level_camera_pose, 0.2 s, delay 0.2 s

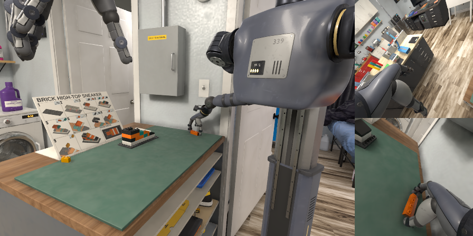R 118 345 1215, 0 100 1, -63 0 78, 69, tips 15 4 125, 24 89 126, 6 88 126, -10 40 66, -21 39 60. L -126 -27 276, 0 100 0, 84 0 55, 96, tips 15 12 123, 21 -106 124, 4 -106 125, -13 -107 122, -28 -104 102. Base. Camera 371, 0 21 98, 100 -2 0
R530586554500600501437500578069t500500500i500500500m500500500r500500500l500500500 L469493319500600500584500555096t500500500i500500500m500500500r500500500l500500500 B500500500

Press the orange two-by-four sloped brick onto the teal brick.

R529587554500600501437500578060t500508500i500493500m500492500
